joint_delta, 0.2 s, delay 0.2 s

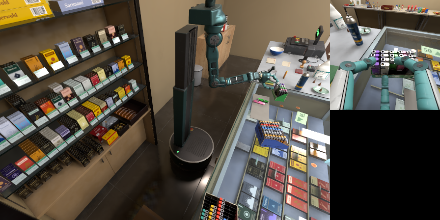R joints -26 4 103 50 -30 81, 567 249 1088, 87 21 -45, 0 -90 -43, 52, tips 0 -33 152, 29 17 152, -32 18 152. Torso joints 827. Base. Camera 386 -1114 1826, -41 62 -67, 86 51 -5

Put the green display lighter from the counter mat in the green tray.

R497500575408437551485t500508498i489494497m511493497 B500500500
